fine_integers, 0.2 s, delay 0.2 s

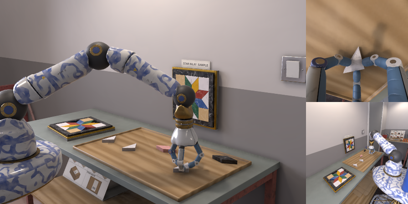R 478 -399 18, 0 0 -100, -2 -100 0, 27, tips 0 -23 132, 18 10 133, -18 10 133. Base. Camera -325 -1110 491, 67 71 -22, 73 -69 -2
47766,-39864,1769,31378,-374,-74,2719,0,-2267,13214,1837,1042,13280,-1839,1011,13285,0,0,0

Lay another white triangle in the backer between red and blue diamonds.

47781,-39868,4712,31376,-371,-72,1224,0,-1764,12977,998,561,12803,-996,534,12806,-7,-8,-2
